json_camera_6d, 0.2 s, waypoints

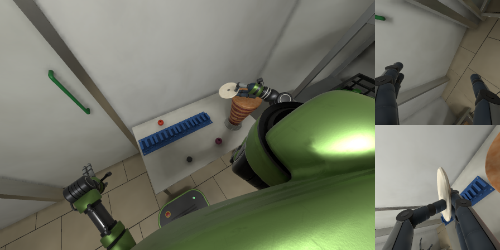R 270 -207 727, -69 -24 68, 54 46 71, 0, tips 0 8 129, 12 25 157, -12 25 158. L -508 285 701, -54 -9 83, 45 81 38, 126, tips 0 75 145, 12 -74 147, -12 -74 147. Base. Head -29 56. Camera 922, 0 -56 -83
{"right": {"position": [0.270, -0.207, 0.727], "rotation": [0.485, -0.855, 0.184, 0.539, 0.458, 0.707], "gripper": 0.000, "thumb": [0.000, 0.008, 0.129], "index": [0.012, 0.025, 0.157], "middle": [-0.012, 0.025, 0.158]}, "left": {"position": [-0.508, 0.285, 0.701], "rotation": [0.711, -0.580, 0.398, 0.446, 0.809, 0.383], "gripper": 0.126, "thumb": [0.000, 0.075, 0.145], "index": [0.012, -0.074, 0.147], "middle": [-0.012, -0.074, 0.147]}, "base": [0.000, 0.000, 0.000], "head": [-0.499, 0.971]}

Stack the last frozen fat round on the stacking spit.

{"right": {"position": [0.334, -0.228, 0.707], "rotation": [0.611, -0.758, 0.229, 0.360, 0.523, 0.772], "gripper": 0.000, "thumb": [0.000, 0.022, 0.115], "index": [0.012, 0.014, 0.157], "middle": [-0.012, 0.013, 0.157]}, "left": {"position": [-0.508, 0.285, 0.701], "rotation": [0.710, -0.581, 0.398, 0.446, 0.809, 0.384], "gripper": 0.126, "thumb": [0.000, 0.075, 0.145], "index": [0.012, -0.074, 0.147], "middle": [-0.012, -0.074, 0.147]}, "base": [0.000, 0.000, 0.000], "head": [-0.498, 0.971]}
